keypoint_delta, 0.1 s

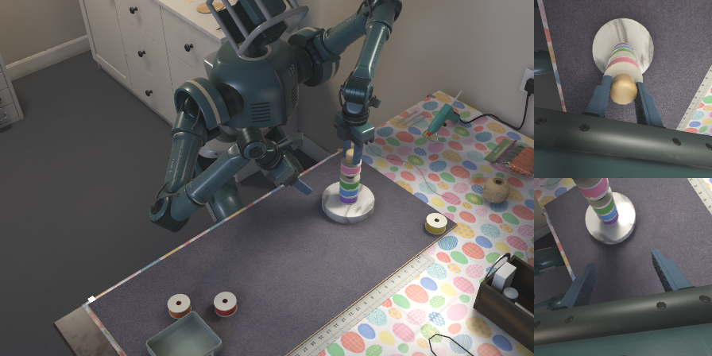R 52 1102 1198, 55 80 24, 40 0 -92, 76. L 195 1108 1294, -1 100 -2, 54 -1 -84, 32. Base. Camera 1306, -2 67 74, 100 3 0

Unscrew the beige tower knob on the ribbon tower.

R500500500 L500499499495500512502500490 B500500500
